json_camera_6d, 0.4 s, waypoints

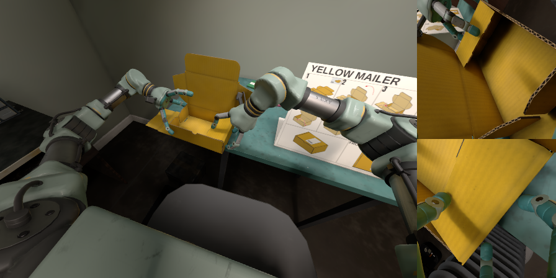R 68 -18 532, -40 46 79, 83 55 10, 88, tips 0 -56 147, 43 25 147, -43 25 146. L -92 -107 570, 86 51 5, -50 86 -13, 142, tips 0 98 136, 84 -48 137, -84 -49 138. Base. Head 17 49. Camera 442, 0 -66 -76
{"right": {"position": [0.068, -0.018, 0.532], "rotation": [0.391, -0.695, 0.603, 0.828, 0.552, 0.100], "gripper": 0.088, "thumb": [0.000, -0.056, 0.147], "index": [0.043, 0.025, 0.147], "middle": [-0.043, 0.025, 0.146]}, "left": {"position": [-0.092, -0.107, 0.570], "rotation": [0.110, -0.083, -0.990, -0.501, 0.856, -0.127], "gripper": 0.142, "thumb": [0.000, 0.098, 0.136], "index": [0.084, -0.048, 0.137], "middle": [-0.084, -0.049, 0.138]}, "base": [0.000, 0.000, 0.000], "head": [0.300, 0.851]}

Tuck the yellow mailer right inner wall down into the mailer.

{"right": {"position": [0.070, -0.014, 0.536], "rotation": [0.393, -0.691, 0.607, 0.856, 0.515, 0.032], "gripper": 0.064, "thumb": [0.000, -0.056, 0.147], "index": [0.027, 0.016, 0.147], "middle": [-0.026, 0.015, 0.146]}, "left": {"position": [-0.091, -0.107, 0.570], "rotation": [0.108, -0.084, -0.991, -0.501, 0.856, -0.128], "gripper": 0.142, "thumb": [0.000, 0.097, 0.137], "index": [0.084, -0.048, 0.137], "middle": [-0.081, -0.046, 0.140]}, "base": [0.000, 0.000, 0.000], "head": [0.300, 0.851]}
